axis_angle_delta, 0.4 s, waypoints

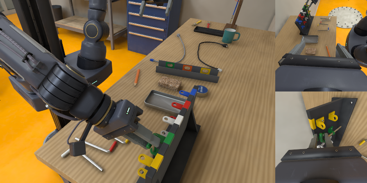R 706 -167 1025, 63 44 -64, -66 -14 -74, 24. L 355 299 1158, 33 -74 -58, -94 -30 -15, 110. Camera 850 -385 1378, -51 60 -62, 75 66 2

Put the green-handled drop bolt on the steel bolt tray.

right position: 0.0 0.0 0.3; gripper: 0.0
left position: 0.0 0.0 0.0
